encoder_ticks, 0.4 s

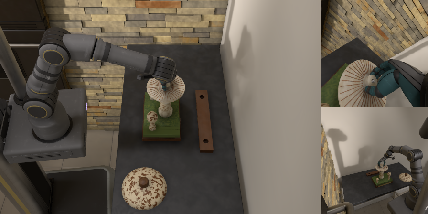R joints 7 18 -2 92 40 69 -96, 491 44 209, 0 0 -100, 31 95 0, 24, tips 12 20 104, 20 58 105, 4 57 105. Torso joints 531. Base. Camera 383 -779 1134, 7 61 -79, 99 -11 0
2126,2248,2025,3100,2509,2832,961,24,12,20,104,20,58,105,4,57,105,531,0,0,2048

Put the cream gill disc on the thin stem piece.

2128,2240,2025,3075,2501,2861,973,29,12,18,104,20,60,105,4,60,105,531,0,0,2048
